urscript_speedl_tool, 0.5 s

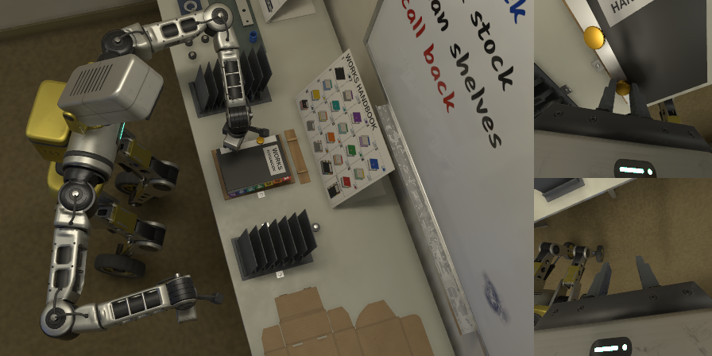R -111 1669 248, 0 100 0, 19 0 -98, 44. L 17 1843 791, 0 100 0, -40 0 -92, 24. Base. Camera 1916, 6 94 35, 100 -6 0

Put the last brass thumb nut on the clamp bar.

speedl(in_tool([0.000, 0.000, 0.000, 0.00, 0.00, 0.00]), a=5) # right
rq_move(152) # right
speedl(in_tool([0.001, -0.001, 0.000, 0.00, 0.00, 2.08]), a=5) # left
rq_move(255) # left
set_base([0.000, 0.000, 0.000])
